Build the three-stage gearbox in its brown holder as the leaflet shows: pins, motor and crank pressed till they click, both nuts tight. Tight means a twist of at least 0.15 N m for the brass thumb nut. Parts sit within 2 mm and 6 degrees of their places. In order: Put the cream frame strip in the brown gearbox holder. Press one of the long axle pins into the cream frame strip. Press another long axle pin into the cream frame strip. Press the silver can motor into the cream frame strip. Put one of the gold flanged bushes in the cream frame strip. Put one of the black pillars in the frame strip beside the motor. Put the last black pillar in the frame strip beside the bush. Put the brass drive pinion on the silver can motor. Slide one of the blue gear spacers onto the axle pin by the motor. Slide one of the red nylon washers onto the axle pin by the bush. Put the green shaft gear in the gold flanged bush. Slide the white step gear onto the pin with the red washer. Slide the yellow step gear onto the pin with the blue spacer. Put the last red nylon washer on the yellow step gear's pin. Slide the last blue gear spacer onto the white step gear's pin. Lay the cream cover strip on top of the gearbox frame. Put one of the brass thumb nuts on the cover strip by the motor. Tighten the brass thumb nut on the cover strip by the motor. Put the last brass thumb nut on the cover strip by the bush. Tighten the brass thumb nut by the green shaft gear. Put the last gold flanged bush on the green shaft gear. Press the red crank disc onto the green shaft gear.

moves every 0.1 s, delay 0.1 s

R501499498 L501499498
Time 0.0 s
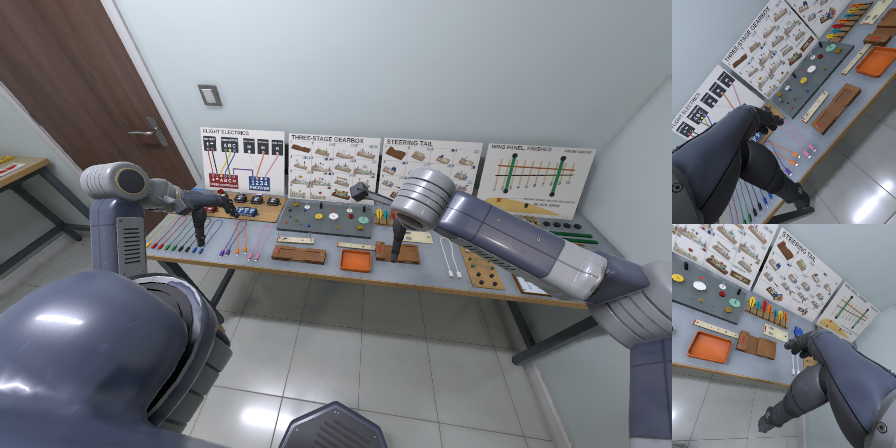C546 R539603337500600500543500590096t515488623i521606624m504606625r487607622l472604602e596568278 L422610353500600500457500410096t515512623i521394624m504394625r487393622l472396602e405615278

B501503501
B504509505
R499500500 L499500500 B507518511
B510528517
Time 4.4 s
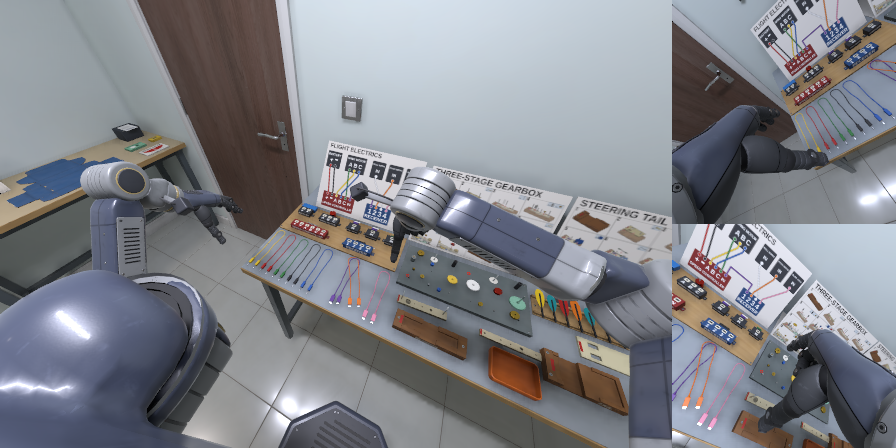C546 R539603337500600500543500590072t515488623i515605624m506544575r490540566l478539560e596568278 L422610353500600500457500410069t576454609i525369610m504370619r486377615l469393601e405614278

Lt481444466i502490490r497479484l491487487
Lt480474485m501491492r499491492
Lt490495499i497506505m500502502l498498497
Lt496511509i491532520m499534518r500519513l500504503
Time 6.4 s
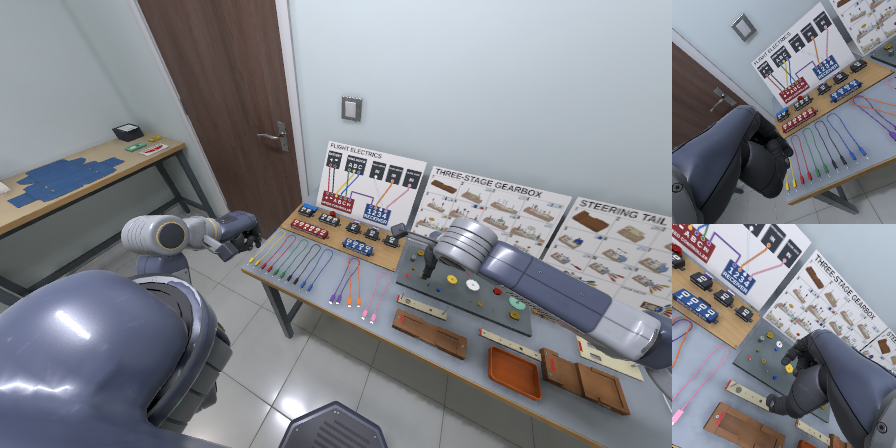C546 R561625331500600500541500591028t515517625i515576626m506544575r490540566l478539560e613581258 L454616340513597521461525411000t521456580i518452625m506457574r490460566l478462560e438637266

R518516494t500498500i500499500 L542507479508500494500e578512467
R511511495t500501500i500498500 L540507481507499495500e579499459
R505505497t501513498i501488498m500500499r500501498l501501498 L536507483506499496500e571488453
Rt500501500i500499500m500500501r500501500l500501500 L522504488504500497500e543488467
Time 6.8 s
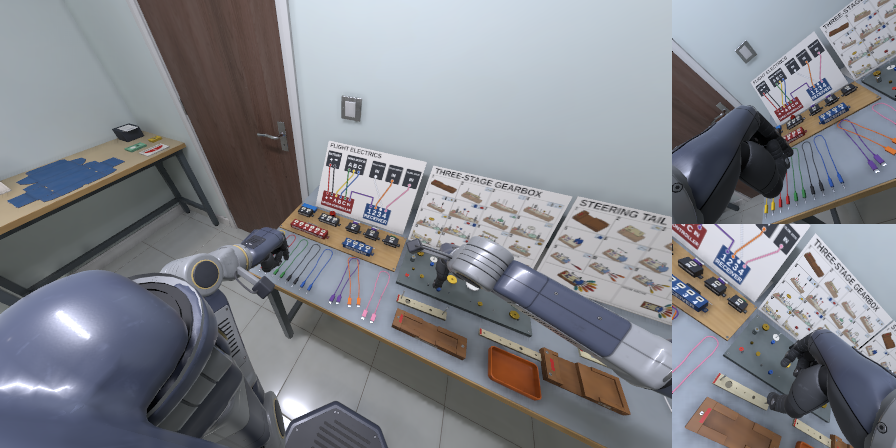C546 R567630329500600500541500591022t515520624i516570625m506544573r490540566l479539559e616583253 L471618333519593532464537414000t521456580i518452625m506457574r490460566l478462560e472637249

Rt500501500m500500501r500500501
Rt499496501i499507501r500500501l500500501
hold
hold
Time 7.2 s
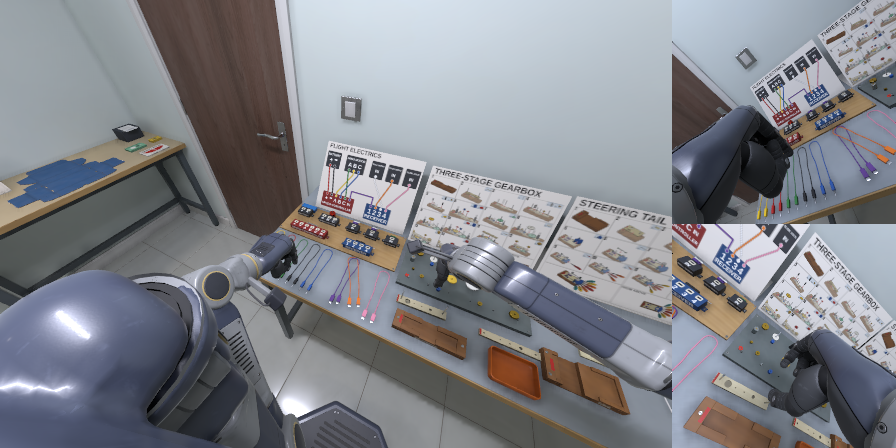C546 R567630329500600500541500591022t515521624i515572625m506544574r490540566l479539560e616583253 L473619332521592533464539415000t521456580i518452625m506457574r490460566l478462560e475636246

hold
hold
hold
R500499498 L499499498
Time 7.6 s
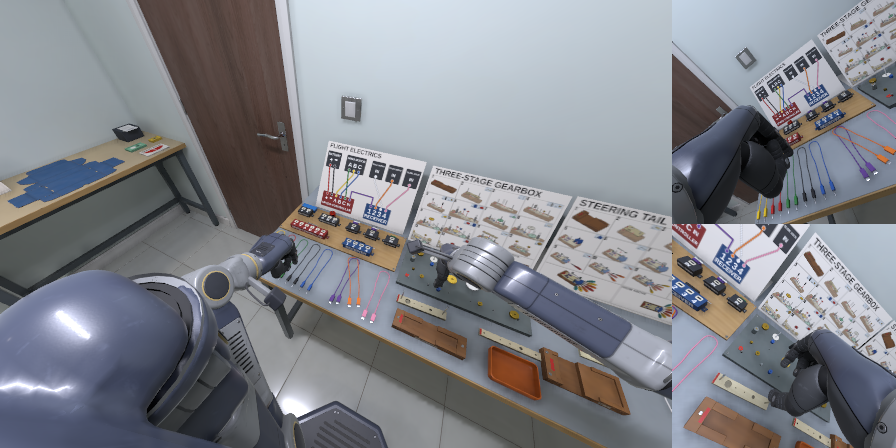C546 R567630329500600500541500591022t515521624i515572625m506544574r490540566l479539560e616583253 L473619332521592533464539415000t521456580i518452625m506457574r490460566l478462560e475636246

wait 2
R499499499
hold
R499499500500499500500 L500500499
R498499501 L501500498501500500500
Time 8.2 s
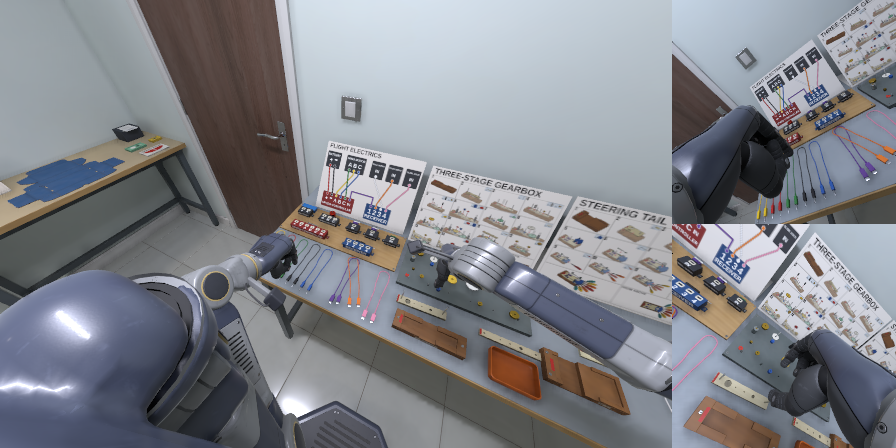C546 R567630329500600500540500592022t515521624i515572625m506544574r490540566l479539560e616583253 L473619331521592533464539415000t521456580i518452625m506457574r490460566l478462560e475636246

L501500498
R499500500
L500500499
R499500499499500500500
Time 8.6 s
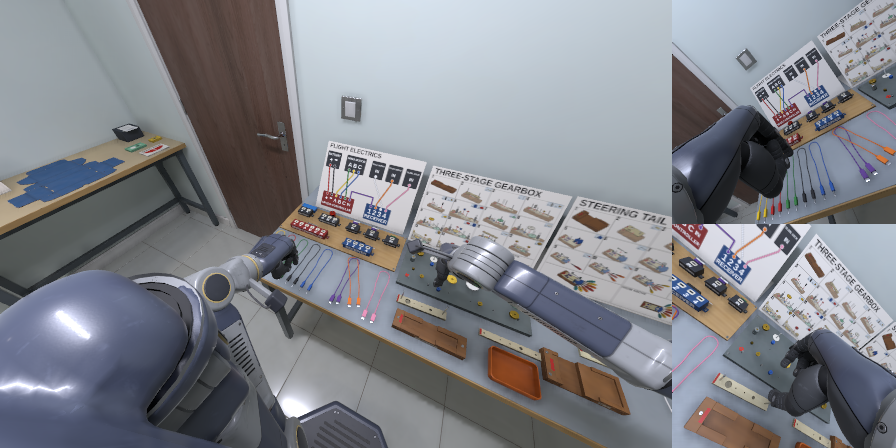C546 R567630330500600500540500592022t515521624i515572625m506544574r490540566l479539560e616583253 L474619331521592534464539415000t521456580i518452625m506457574r490460566l478462560e477635245

hold
R499499499500500500500
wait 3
R499499500
hold
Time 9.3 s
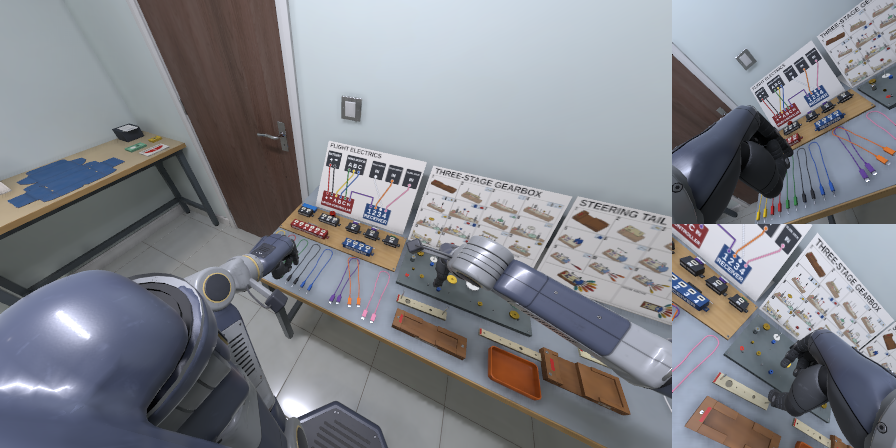C546 R566630330500600500540500592022t515521624i515572625m506544574r490540566l479539560e616583253 L474619331521592534464539415000t521456580i518452625m506457574r490460566l478462560e477635245

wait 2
R500500498
R501500498
R501500499501501500500
R500500499
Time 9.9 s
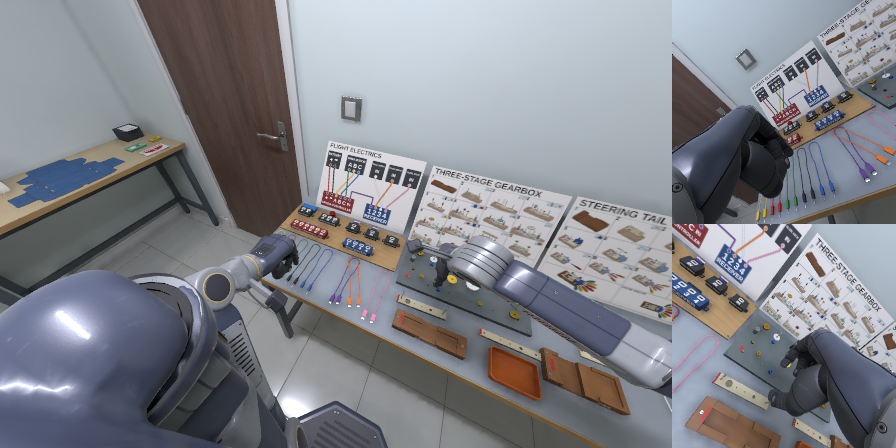C546 R567630329500600500540500592022t515521624i515572625m506544574r490540566l479539560e616583253 L474619331521592534464539415000t521456580i518452625m506457574r490460566l478462560e477635245

hold
hold
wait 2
L500501499499500499500
L501503499498499499500
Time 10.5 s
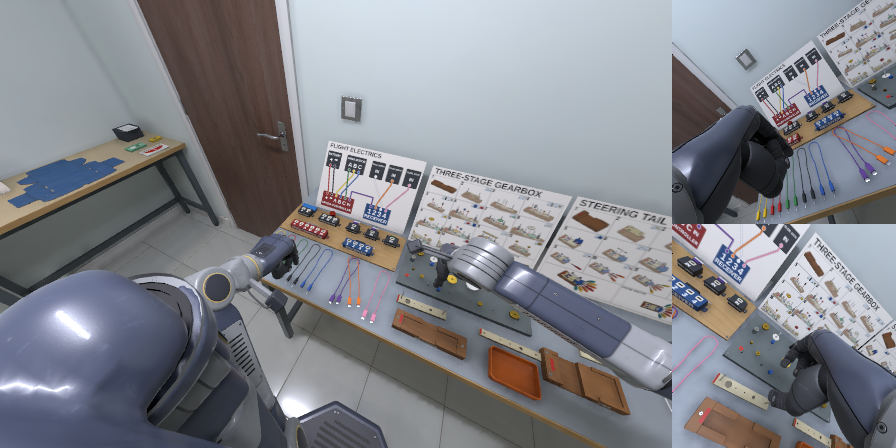C546 R567630329500600500541500591022t515521624i515572625m506544574r490540566l479539560e616583253 L474619331521592533464539415000t521456580i518452625m506457574r490460566l478462560e477635245

L502504500498499499500
L503505501497499499500e493501498
L503506501497499499500e490502498
L503507501496499500500e491502498
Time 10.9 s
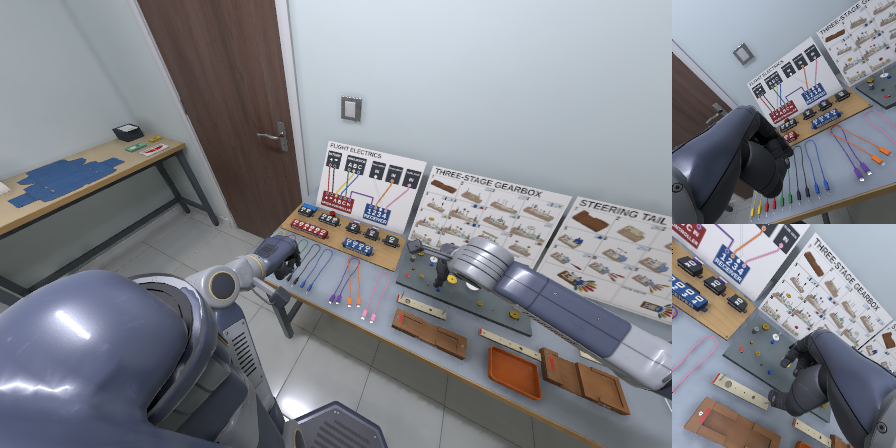C546 R567630329500600500541500591022t515521624i515572625m506544574r490540566l479539560e616583253 L475621332522593530466536413000t521456580i518452625m506457574r490460566l478462560e475635244

L505508502496498499500e491502498
L506509502495498499500e490502498
L507510502495498500500e489502498
L508511503495497500500e488501498
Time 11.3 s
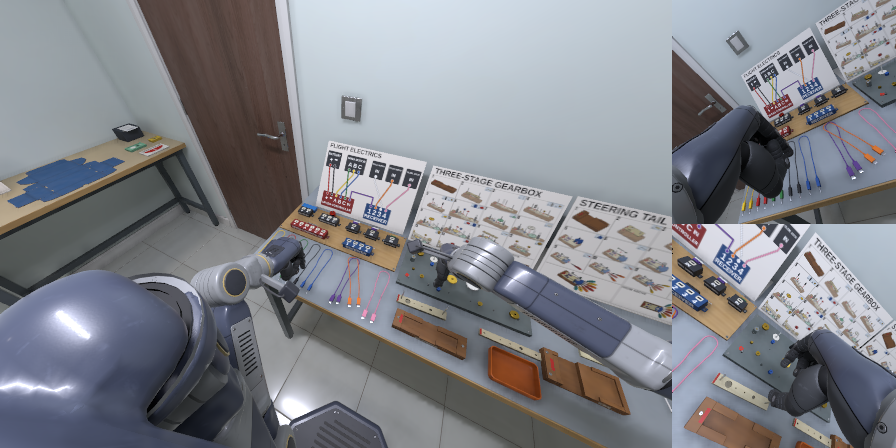C546 R567630329500600500541500591022t515521624i515572625m506544574r490540566l479539560e616583253 L478626333522595524469530410000t521456580i518452625m506457574r490460566l478462560e471636243

L509511503495497499500e487502499
L510511504496497500500e487502500
L511511505496497500500e486502501
L513511505497497500500e486502502
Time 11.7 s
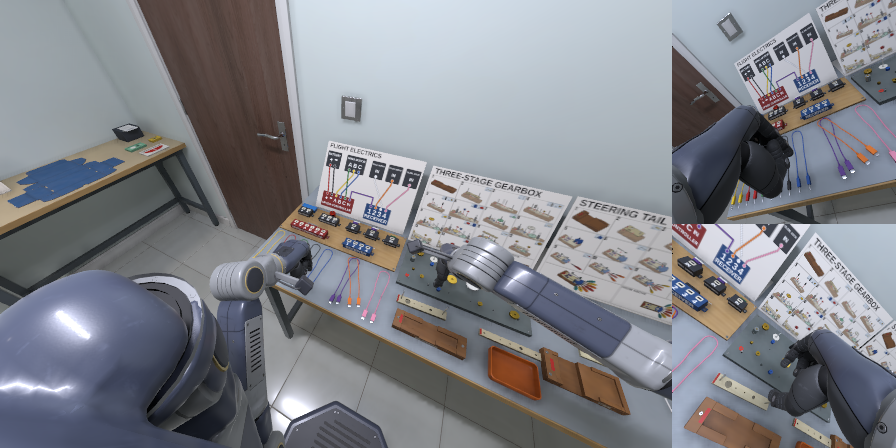C546 R567630329500600500541500591022t515521624i515572625m506544574r490540566l479539560e616583253 L483631335521596518473523406000t521456580i518452625m506457574r490460566l478462560e465637242

L515510505497497501500e486503504
L517509505498496501500e486502505
L518508505500497500500e487502505
L520507505501497500500e487502506
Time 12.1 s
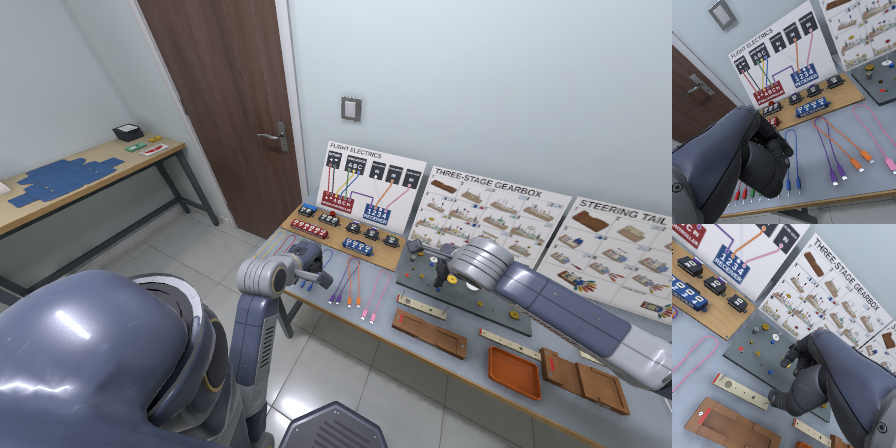C546 R567630329500600500541500591022t515521624i515572625m506544574r490540566l479539560e616583253 L490635337520597516478520405000t521456580i518452625m506457574r490460566l478462560e459637244

L523505505501497500500e488502509
L526504504502498499500e489501510
L528503503504498499500e490502510
L529501501505499498500e492502510
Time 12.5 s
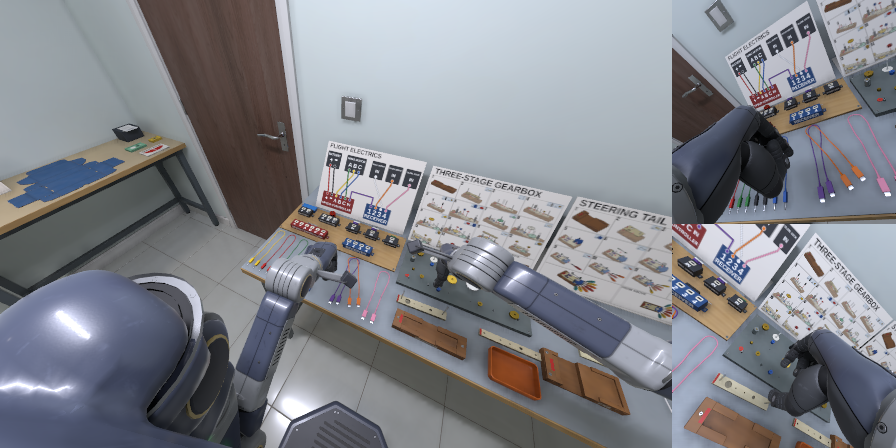C546 R567630329500600500541500591022t515521624i515572625m506544574r490540566l479539560e616583253 L501637339520596520481523405000t521456580i518452625m506457574r490460566l478462560e454638248

L530500498505499498500e494501510
R499499499 L531501494505500498500e494501509
L529502490505500498500e494500507
L525504486504500499500e493500504
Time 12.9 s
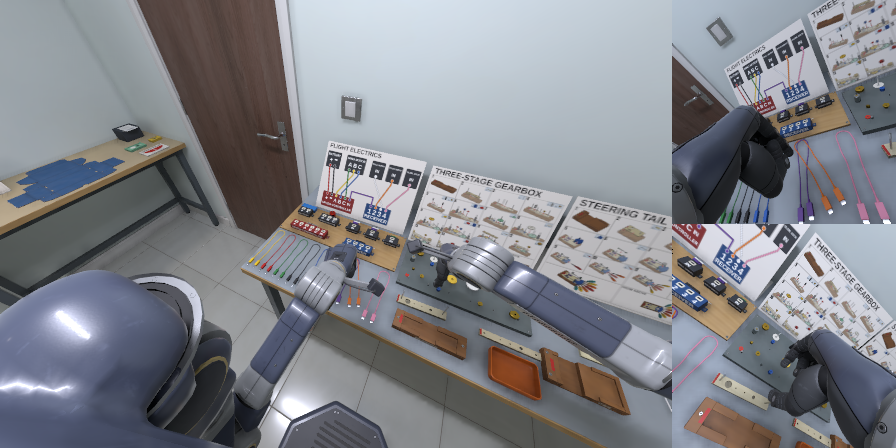C546 R567630329500600500541500591022t515521624i515572625m506544574r490540566l479539560e616583253 L515638338522594527483531406000t521456580i518452625m506457574r490460566l478462560e451639251

L520505483504500500500e492499502
L515506480504499501500e490499501
L511506479505499502500e489498501
L509504480506500502500e487498502
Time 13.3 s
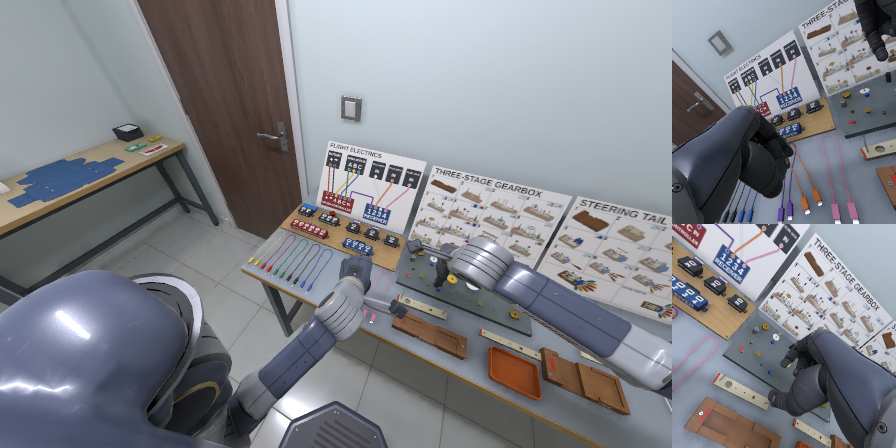C546 R567630329500600500541500591022t515521624i515572625m506544574r490540566l479539560e616583253 L522640330520592533483536408000t521456580i518452625m506457574r490460566l478462560e447638252

L507503480506500502500e487498503
L505501481507500501500e487498504
L505499482508501500500e487498505
L505496483509502499500e488498507
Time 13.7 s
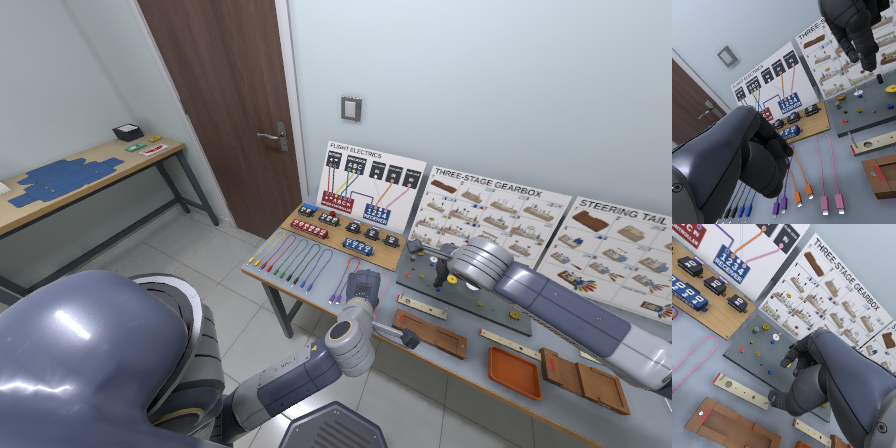C546 R567630329500600500541500591022t515521624i515572625m506544574r490540566l479539560e616583253 L525640323519588543482546413000t521456580i518452625m506457574r490460566l478462560e441637254

L505494484509502498500e489498508
L505493485509502498500e490497508
L505493485509502497500e491497509
L505492485509503497500e491498510
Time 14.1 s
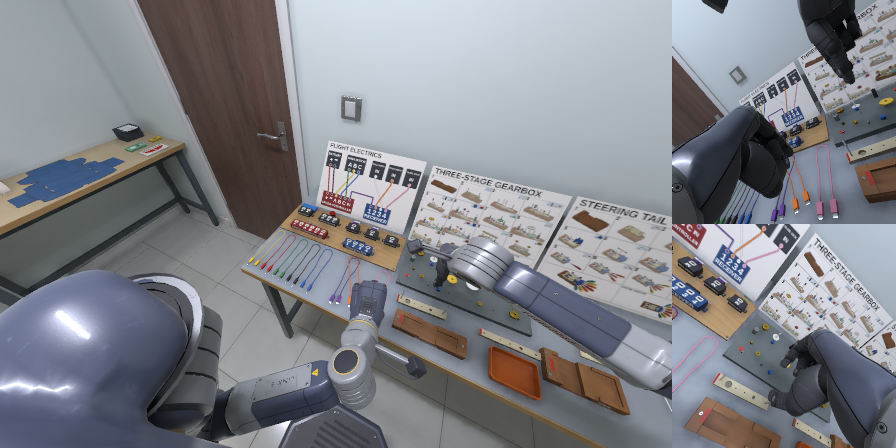C546 R567630329500600500541500591022t515521624i515572625m506544574r490540566l479539560e616583253 L528638317523581554481558421000t521456580i518452625m506457574r490460566l478462560e436636257

L505491486508504496500e493498510
L505491487507504496500e494498509
L505491488507504496500e495498508
L504491489507503496500e496498508
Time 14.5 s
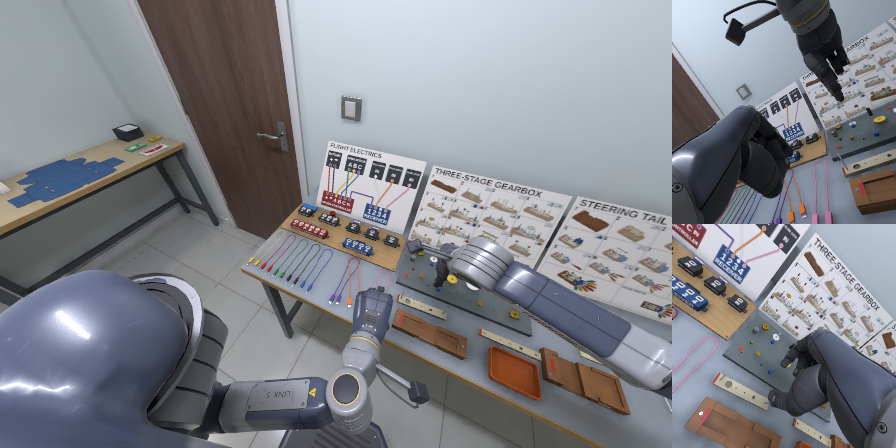C546 R567630329500600500541500591022t515521624i515572625m506544574r490540566l479539560e616583253 L531633312531573561481568429000t521456580i518452625m506457574r490460566l478462560e433635261

L503492490506503497500e496498508
L503493491505503497500e497499507
L503495492504503497500e498499505
L502496493503502498500e498499504
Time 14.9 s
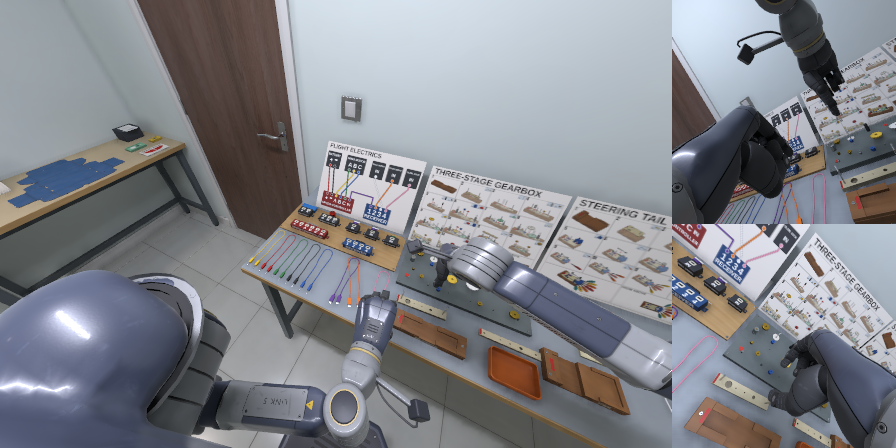C546 R567630329500600500541500591022t515521624i515572625m506544574r490540566l479539560e616583253 L532630308537566565481574436000t521456580i518452625m506457574r490460566l478462560e431634264

L501496495502502499500e499499503
L500497497501501499500
hold
hold
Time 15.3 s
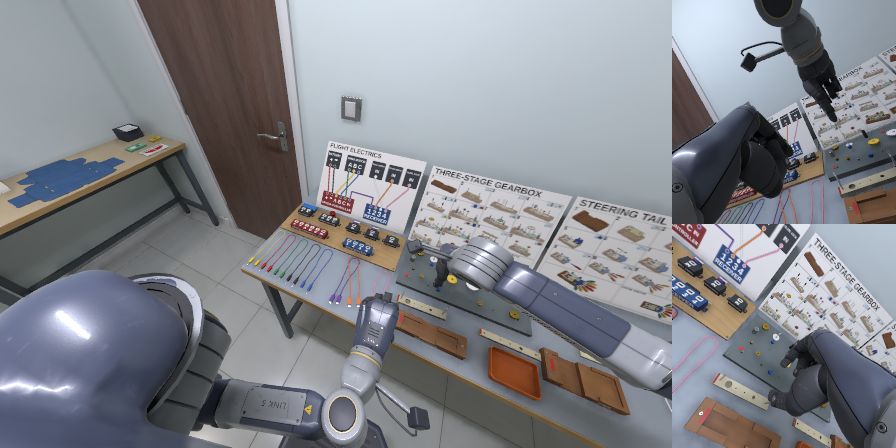C546 R567630329500600500541500591022t515521624i515572625m506544574r490540566l479539560e616583253 L533629307539565566481575437000t521456580i518452625m506457574r490460566l478462560e431634265

hold
hold
L499500500
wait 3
R499501499 L499501499
R499506499e500505501 L499506499e500506500
R500513499e500512501 L500513499e501514500
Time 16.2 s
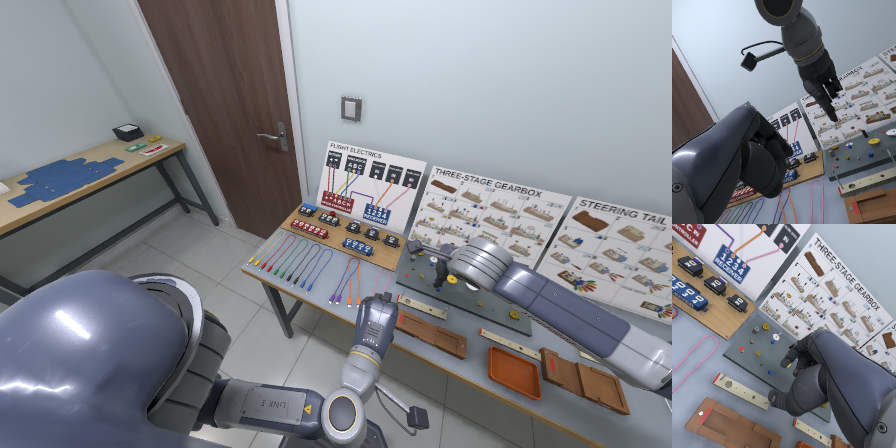C546 R567630329500600500541500591022t515521624i515572625m506544574r490540566l479539560e616583253 L533630307539565566481575437000t521456580i518452625m506457574r490460566l478462560e431634265

R500519499e500519500 L500519499e500519500
R500523500e499523500 L500524500e499520500
R499524499e499523500 L499524499e499520500
R499521499e500521500 L499521499e500520500
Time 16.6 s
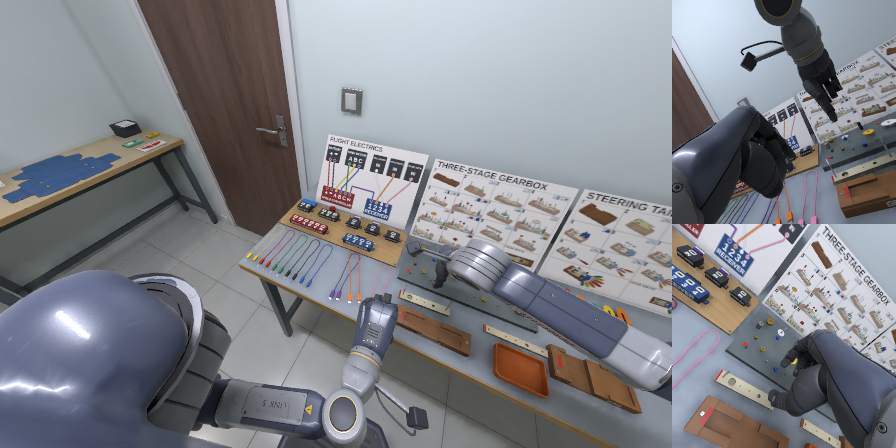C546 R567632329500600500541500591022t515521624i515572625m506544574r490540566l479539560e616584253 L533631307539565566481575437000t521456580i518452625m506457574r490460566l478462560e430634265

R499518499e500520500 L499519499e500520500
R499518499e500520500 L499519499e500520500
R499520499e500520500 L499520499e500520499
R500519500e500520501 L500519500e501521499
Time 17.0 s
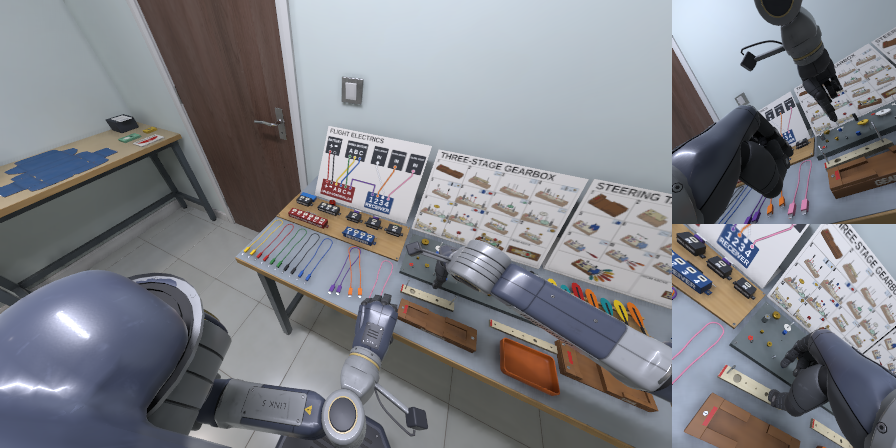C546 R567632329500600500541500591022t515521624i515572625m506544574r490540566l479539560e616584253 L533631307539565566481575437000t521456580i518452625m506457574r490460566l478462560e430634265

R500519500e500521500 L500519500e501521500
R499519499e500520500 L500519499e500521500
R499519499e500520500 L499519499e500521500
R500515499e500518501 L499515499e501521500
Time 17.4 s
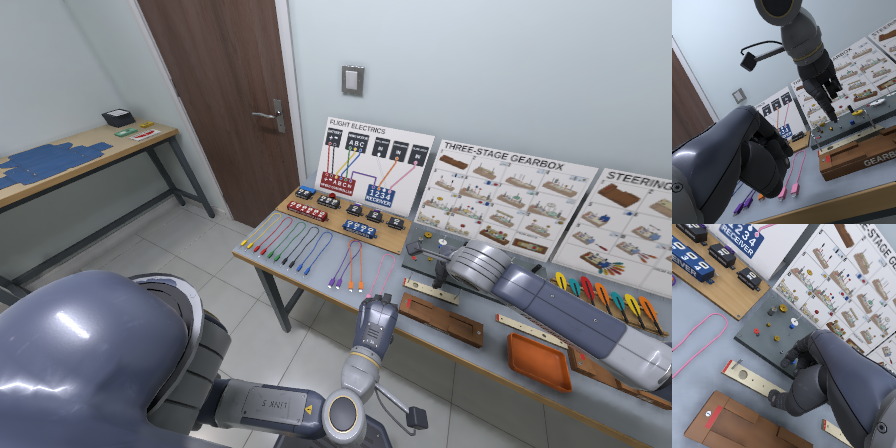C546 R567632329500600500541500591022t515521624i515572625m506544574r490540566l479539560e616583253 L533631307539565566481575437000t521456580i518452625m506457574r490460566l478462560e430633265

R500508499e500511501 L499508499e502515500
hold
hold
hold
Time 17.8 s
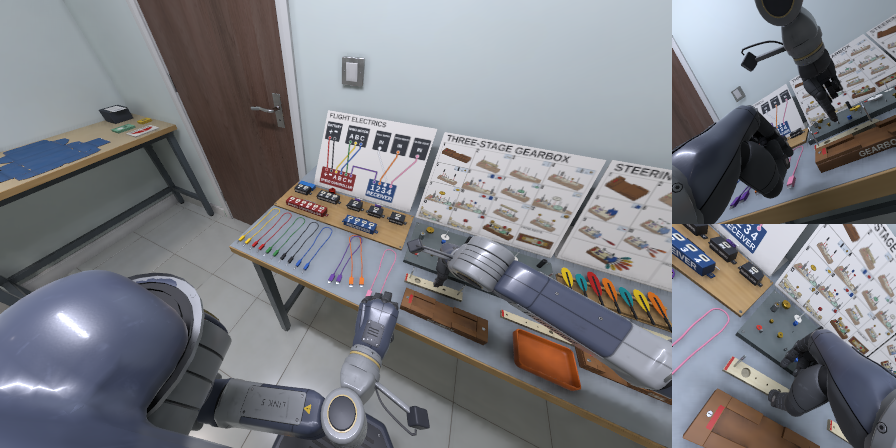C546 R567630329500600500541500591022t515521624i515572625m506544574r490540566l479539560e616583253 L533629307539565566481575437000t521456580i518452625m506457574r490460566l478462560e431634265

hold
hold
R500504499t500506500i500495500
R500508499
R501511499t500506500i500495500
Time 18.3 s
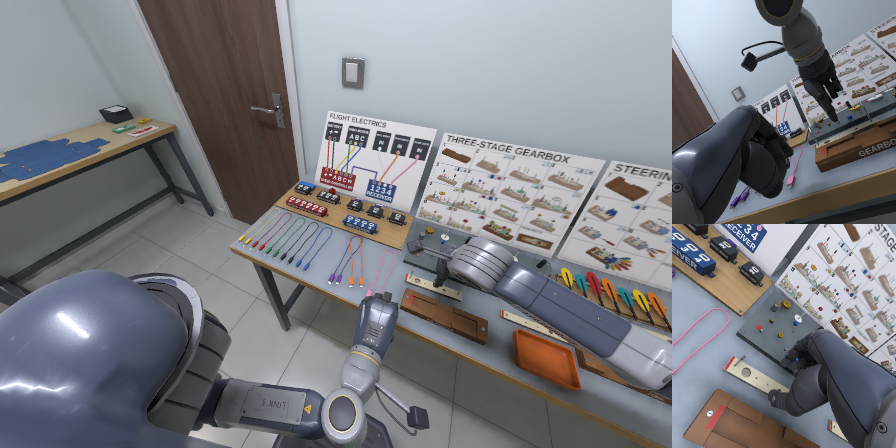C546 R567631329500600500541500591019t515523624i515570626m506544574r490540566l479539560e616584253 L533629307539565566481575437000t521456580i518452625m506457574r490460566l478462560e431634265

R501511500t500505500i500495500
R501510500t500504500i500495500
R500509499499499499500t500504500i500495500
R500505499t500504500i500494500
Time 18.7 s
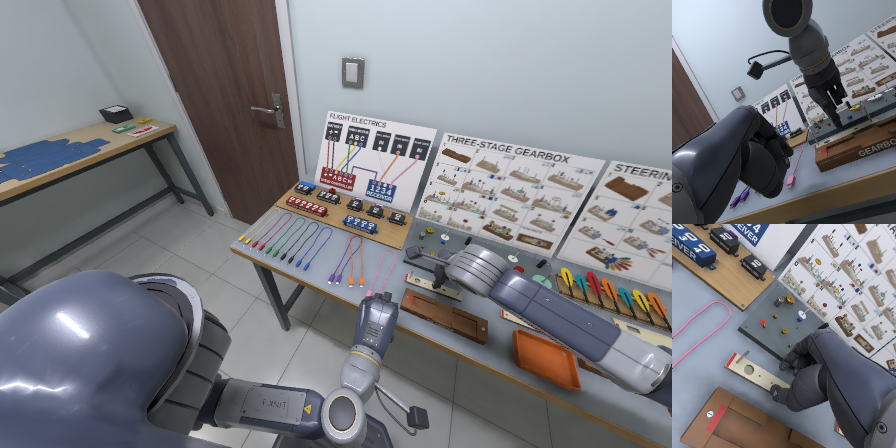C546 R568636329500600500541500591010t515529624i515564626m506544574r490540566l479539560e615586252 L533629307539565566481575437000t521456580i518452625m506457574r490460566l478462560e431634265

R499501499500500500500t500504500i500494500
R500500499t500505500i501494500
Rt500505500i501494500
Rt500505500i501494500
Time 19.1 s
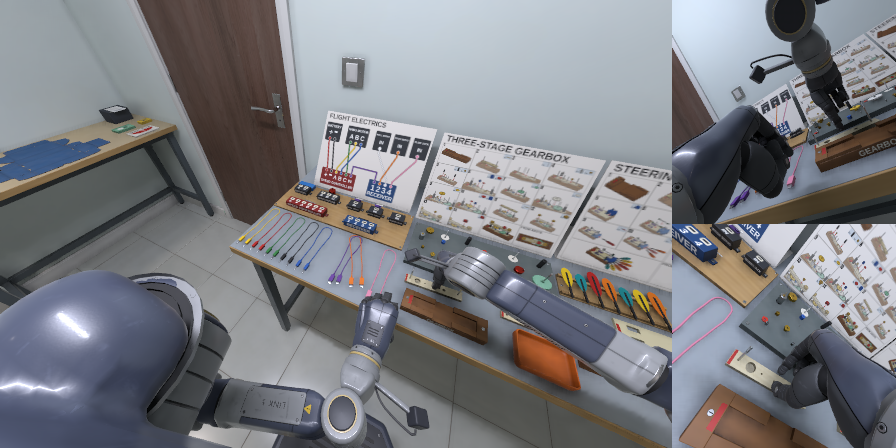C546 R568637329500600500540500592001t515534625i516558626m506544574r490540566l479539560e616587252 L533629307539565566481575437000t521456580i518452625m506457574r490460566l478462560e431634265

Rt500505500i501494500
R499501500t499505500
R499504500t500505500
R499506499t500504499i500495499
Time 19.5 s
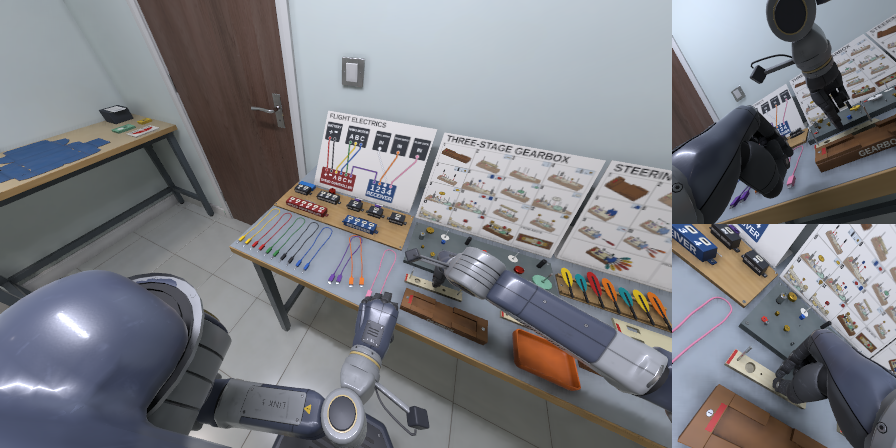C546 R568637330500600500540500592000t515539625i517552626m506544574r490540566l479539560e615587252 L533629307539565566481575437000t521456580i518452625m506457574r490460566l478462560e431634265

R499506499t501508497i501490497m500500498r500500498l500500498
R499506499i501491497m500500497r500500497l501500497
R498505500t501505498i501496498m500500497
R494503503i501495498m500500497r500500497l501500498
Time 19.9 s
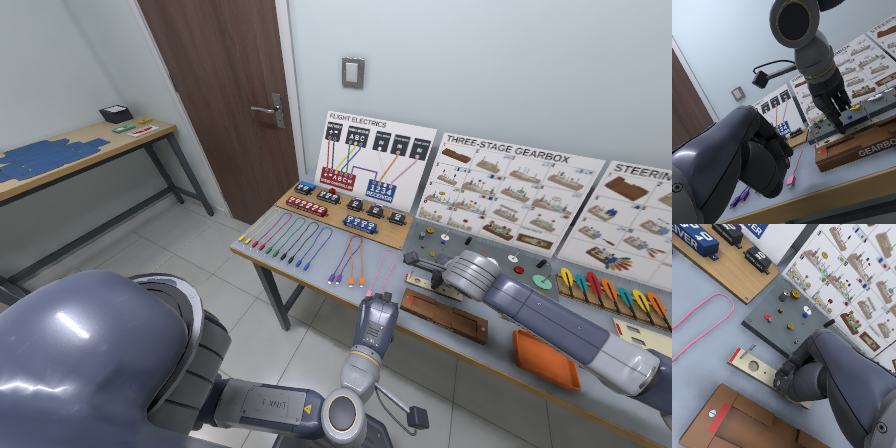C546 R567640329500600499540500592000t515540624i517551625m506544572r490540564l479539558e615589252 L533629307539565566481575437000t521456580i518452625m506457574r490460566l478462560e431634265

R489502507i501496499m500500497l500501498e493499512
R484502510t501509497i501491497m500500497r500501498e490498517
R482502511t502515495i502485494m500500497r500501498l500501498e488500518
R482502510m500500497r500500497l500500498e488501517
